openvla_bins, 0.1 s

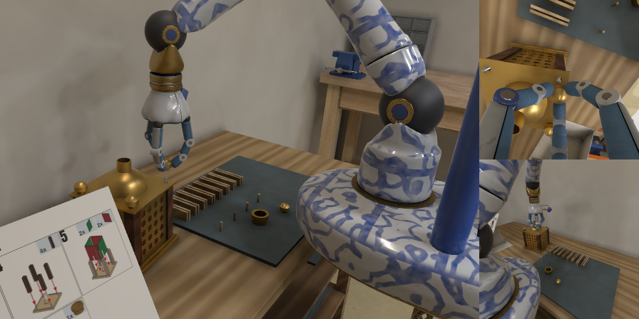R -148 3 860, -7 92 40, 73 32 -60, 19, tips 0 -17 146, 15 9 147, -16 10 146. Base. Camera 542, 6 -92 -39

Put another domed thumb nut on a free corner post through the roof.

128 130 129 128 128 128 6 128 128 128 128 128 128 128 128 128 128 128 128
